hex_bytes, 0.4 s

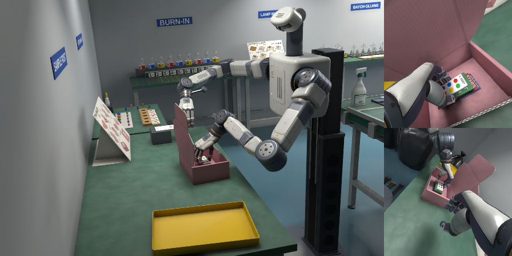R -47 590 1866, 1 98 -18, 4 -18 -98, 36, tips 15 22 124, 21 72 125, 4 72 125, -12 73 122, -27 75 109. L 6 688 1621, -3 99 13, 97 -1 26, 36, tips 15 -20 124, 21 -72 125, 4 -71 125, -12 -71 121, -28 -69 109. Base. Camera 1544, -2 31 95, 100 7 0

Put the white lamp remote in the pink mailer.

83D98B67C8097A5A0BA1C8008008008008008008008008008008008008008008008148057588008008007E980087780480179F8007FF79280080179A7FE7FF760800800800800
